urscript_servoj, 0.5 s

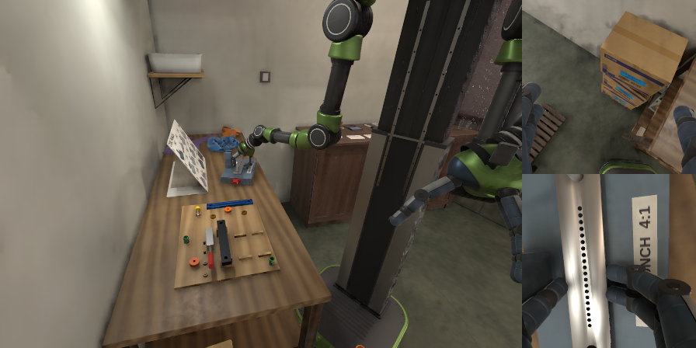R joints 88 -2 86 34 -42 118, 130 -690 55, -5 -26 -96, -68 72 -16, 36, tips 0 -49 145, 12 6 143, -12 3 142. L joints 18 -2 138 51 -104 85, 503 240 381, 64 0 -77, 0 -100 0, 126, tips 0 75 145, 12 -74 147, -12 -74 147. Torso joints 769. Base. Camera 890 238 618, -62 -64 -45, -73 69 2
servoj([1.5403, -0.0384, 1.4961, 0.5986, -0.7333, 2.0531]) # right
rq_move(182) # right
set_thumb([0.000, -0.049, 0.145]) # right
set_index([0.012, 0.006, 0.143]) # right
set_middle([-0.012, 0.003, 0.142]) # right
servoj([0.3120, -0.0308, 2.4020, 0.8982, -1.8095, 1.4873]) # left
rq_move(0) # left
set_thumb([0.000, 0.075, 0.145]) # left
set_index([0.012, -0.074, 0.147]) # left
set_middle([-0.012, -0.074, 0.147]) # left
set_torso([0.769])
set_base([0.000, 0.000, 0.0000])

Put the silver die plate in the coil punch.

servoj([1.5423, -0.0378, 1.4866, 0.5967, -0.7347, 2.0522]) # right
rq_move(132) # right
set_thumb([0.000, -0.069, 0.144]) # right
set_index([0.012, 0.004, 0.144]) # right
set_middle([-0.012, 0.014, 0.149]) # right
servoj([0.3086, -0.0287, 2.4015, 0.8958, -1.8094, 1.4900]) # left
set_base([0.000, 0.000, -0.0011])
